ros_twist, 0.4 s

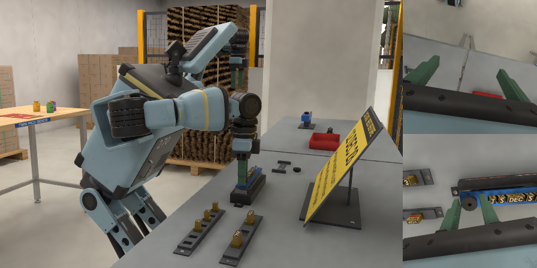R 496 -331 68, 1 0 -100, -13 99 0, 36. L 303 309 289, 0 0 -100, 0 100 0, 110. Base. Camera 728 -1296 393, -34 92 -20, 94 35 1

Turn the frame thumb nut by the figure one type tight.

right_twist: {linear: {x: 0.000, y: 0.001, z: 0.000}, angular: {x: 0.00, y: 0.00, z: 0.01}}
right_gripper: {position: 0.015}
left_twist: {linear: {x: 0.000, y: 0.000, z: 0.000}, angular: {x: 0.00, y: 0.00, z: 0.00}}
left_gripper: {position: 0.110}
cmd_vel: {linear: {x: 0.000, y: 0.000}, angular: {z: 0.000}}
